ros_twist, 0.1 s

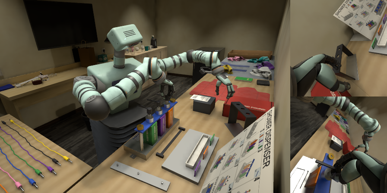R 405 70 196, 0 0 -100, 17 99 0, 13, tips 12 25 104, 20 51 105, 5 51 105. L 566 334 172, 1 0 -100, -100 9 -1, 48, tips 13 -9 105, 20 -69 105, 6 -70 105. Base. Camera 943 -502 544, -72 57 -40, 64 76 -6

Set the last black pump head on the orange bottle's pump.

right_twist: {linear: {x: 0.000, y: 0.000, z: 0.000}, angular: {x: 0.00, y: 0.00, z: 0.00}}
right_gripper: {position: 0.012}
right_thumb: {thumb_x: -0.011, thumb_y: -0.052, thumb_z: 0.010}
right_index: {index_x: 0.009, index_y: 0.031, index_z: 0.010}
right_middle: {middle_x: 0.000, middle_y: 0.030, middle_z: 0.010}
left_twist: {linear: {x: 0.000, y: 0.000, z: 0.000}, angular: {x: 0.00, y: 0.00, z: 0.00}}
left_gripper: {position: 0.048}
left_thumb: {thumb_x: 0.000, thumb_y: 0.000, thumb_z: 0.000}
left_index: {index_x: 0.000, index_y: 0.000, index_z: 0.000}
left_middle: {middle_x: 0.000, middle_y: 0.000, middle_z: 0.000}
cmd_vel: {linear: {x: 0.000, y: 0.000}, angular: {z: 0.00}}
